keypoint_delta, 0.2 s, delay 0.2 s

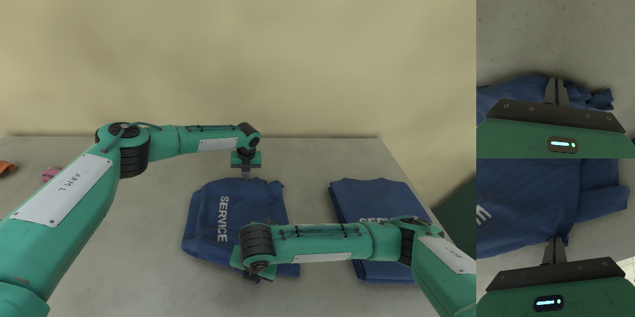R 37 660 179, -1 100 0, 95 0 -30, 2. L 28 659 538, 0 100 -1, 100 0 0, 3. Base. Head 0 46. Camera 1490, 0 72 69, 100 0 0

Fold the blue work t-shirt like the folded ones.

R482468500505501498497501501 L485470499494500501503500501 B500500500
